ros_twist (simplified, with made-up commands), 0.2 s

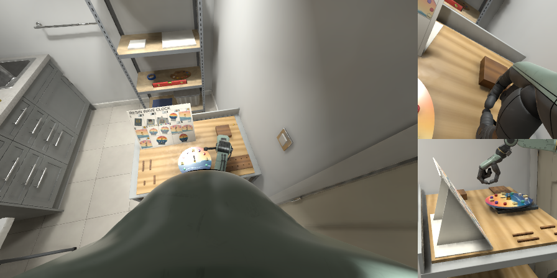R 569 -98 95, 0 -1 -100, 98 -19 0, 1, tips 22 41 128, 25 68 131, 8 54 75, -13 52 68. Base. Camera 99 -3 971, 53 -2 -85, -4 -100 0

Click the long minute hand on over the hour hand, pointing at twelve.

twist: {linear: {x: -0.025, y: 0.059, z: 0.000}, angular: {x: 0.00, y: 0.00, z: 0.75}}
gripper: {position: 0.000}
thumb: {thumb_x: 0.000, thumb_y: 0.000, thumb_z: 0.000}
index: {index_x: 0.000, index_y: 0.000, index_z: 0.000}
middle: {middle_x: 0.000, middle_y: 0.000, middle_z: 0.000}
ring: {ring_x: 0.000, ring_y: 0.000, ring_z: 0.000}
cmd_vel: {linear: {x: 0.000, y: 0.000}, angular: {z: 0.00}}
